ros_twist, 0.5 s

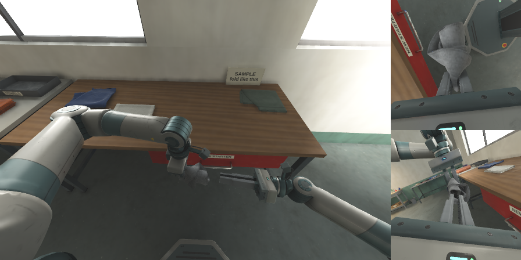R 382 -93 931, 16 99 -7, 86 -17 -49, 12. L 408 63 894, 1 0 -100, -99 16 -1, 15. Base. Head 2 46. Camera 133 2 1446, 69 2 -72, 4 -100 0

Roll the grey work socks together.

right_twist: {linear: {x: 0.000, y: 0.001, z: 0.000}, angular: {x: 0.00, y: 0.00, z: 0.00}}
right_gripper: {position: 0.012}
left_twist: {linear: {x: 0.000, y: 0.001, z: 0.000}, angular: {x: 0.00, y: 0.00, z: 0.00}}
left_gripper: {position: 0.010}
cmd_vel: {linear: {x: -0.255, y: 0.066}, angular: {z: 0.010}}
head: {pan: 0.00, tilt: 0.00}
